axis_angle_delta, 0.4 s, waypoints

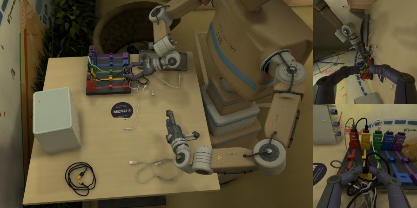R 499 -174 63, 89 -27 -37, -28 -96 3, 8, tips 0 -11 144, 0 14 146. L 418 155 132, -9 -96 -26, 4 26 -97, 18, tips 0 18 130, 0 -17 130. Base. Camera 685 730 1124, -20 -53 -82, -94 34 1

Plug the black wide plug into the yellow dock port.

right position: 0.1 0.0 -0.4; rotation: -0.31 0.53 0.79 0.1; gripper: 0.0; thumb: 0.0 3.5 -2.5; index: 0.0 -5.1 -4.2
left rotation: 0.99 0.01 -0.15 0.1; gripper: 1.8; thumb: 0.0 0.0 0.0; index: 0.0 -0.1 0.0
base: 0.0 0.0 0.0
